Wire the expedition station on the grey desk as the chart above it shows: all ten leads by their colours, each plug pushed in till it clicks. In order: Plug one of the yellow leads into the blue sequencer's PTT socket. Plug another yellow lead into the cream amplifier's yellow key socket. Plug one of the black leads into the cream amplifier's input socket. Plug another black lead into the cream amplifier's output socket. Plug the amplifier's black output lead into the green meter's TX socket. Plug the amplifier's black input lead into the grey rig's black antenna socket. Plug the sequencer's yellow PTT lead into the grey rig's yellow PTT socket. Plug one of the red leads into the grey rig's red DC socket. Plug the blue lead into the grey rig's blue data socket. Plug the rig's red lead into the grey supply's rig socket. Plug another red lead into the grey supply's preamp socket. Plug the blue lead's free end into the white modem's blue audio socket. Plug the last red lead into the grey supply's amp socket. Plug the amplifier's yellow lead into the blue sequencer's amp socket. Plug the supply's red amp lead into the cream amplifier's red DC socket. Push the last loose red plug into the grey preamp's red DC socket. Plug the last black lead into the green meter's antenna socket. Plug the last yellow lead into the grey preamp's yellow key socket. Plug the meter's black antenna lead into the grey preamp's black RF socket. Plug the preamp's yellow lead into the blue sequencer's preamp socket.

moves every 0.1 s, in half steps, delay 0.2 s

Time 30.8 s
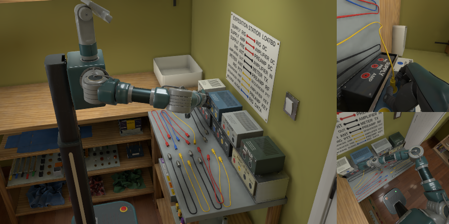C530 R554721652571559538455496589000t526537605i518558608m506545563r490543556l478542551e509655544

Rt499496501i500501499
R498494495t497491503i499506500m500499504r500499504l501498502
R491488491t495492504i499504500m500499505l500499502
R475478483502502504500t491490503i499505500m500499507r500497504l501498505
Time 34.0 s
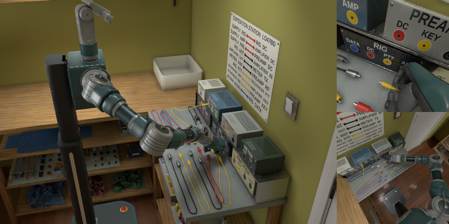C530 R553749583493594533598501520011t518529606i517565608m506543574r490540566l479539559e486671501

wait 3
R498498501
hold
hold
R497498503t500501500i500499500
R498500505t500506498i501494498m500500499r500500498l500500499
R499504507t500501499i500498499m500500501r500500499l500501500
R501506508t500506498i501494498m500500499r500500498l500500499
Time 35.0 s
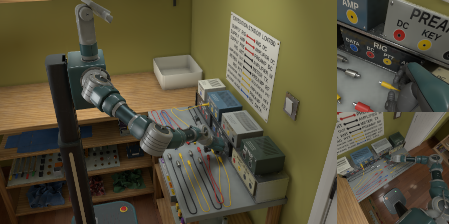C530 R553749583493594533598500520010t518529606i517565608m506543574r490540566l479539559e486671502

R501506508t500499501i500501501m500500501r500500501l500500501
R500506509t500501500i500498500m500500499r499500500l501500500
R500506509t500497501i500502501m500500501r500500501l500500501
R500506509
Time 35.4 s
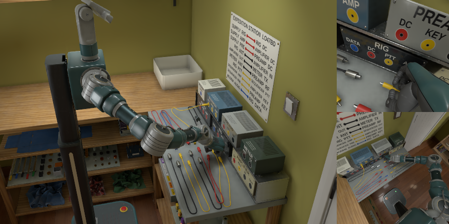C530 R553751584493594533598500520003t518534605i518560606m506543573r490540565l479539559e487672503

R499506507i500502501
R499508503
R498508501
R496508502
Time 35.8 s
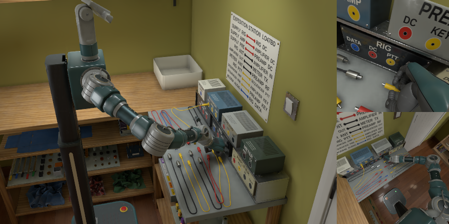C530 R554752586493594533598500520007t518531606i518562607m506543574r490540566l478539560e488674504

R496510502
R496510502
R499508503
R499508503500500500500
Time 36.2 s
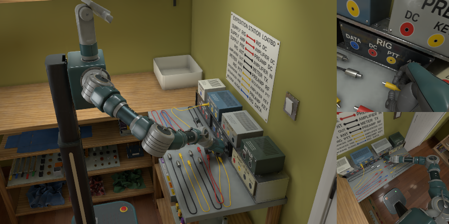C530 R554755586493594533598500520007t518531606i518563608m506543574r490540566l478539560e488675505

R498510501
R498498501t500500501
Ri499501501l501500500
R498500501
